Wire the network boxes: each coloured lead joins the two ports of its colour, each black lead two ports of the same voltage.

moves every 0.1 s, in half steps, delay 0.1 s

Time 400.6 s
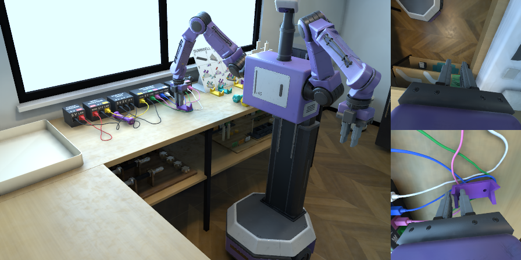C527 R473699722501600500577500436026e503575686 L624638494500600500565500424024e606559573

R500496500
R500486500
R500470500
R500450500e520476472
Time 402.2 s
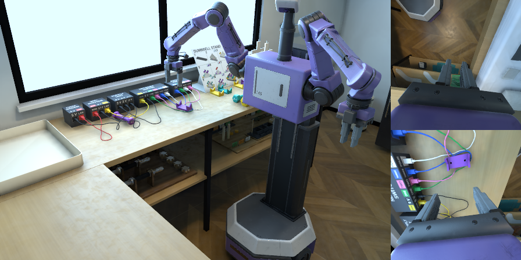C527 R467661707500600501577500436080e522561663 L624638494500600500565500424024e606559573

hold
hold
hold
hold
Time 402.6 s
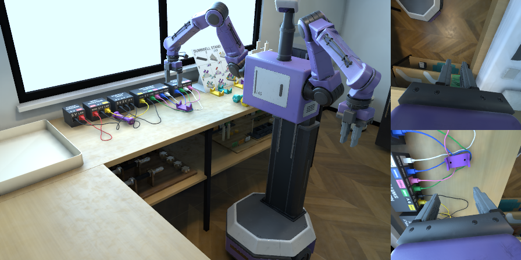C527 R467661706500600500577500436080e522561662 L624638494500600500565500424024e606559573

hold
hold
hold
hold
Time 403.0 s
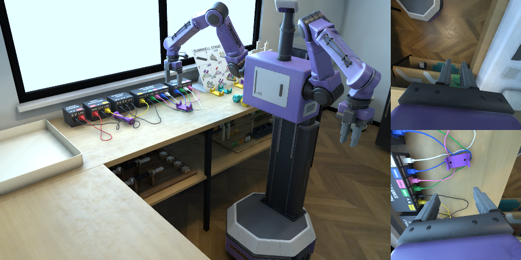C527 R467661706501600500577500436080e522561663 L624638494500600500565500424024e606559573

done
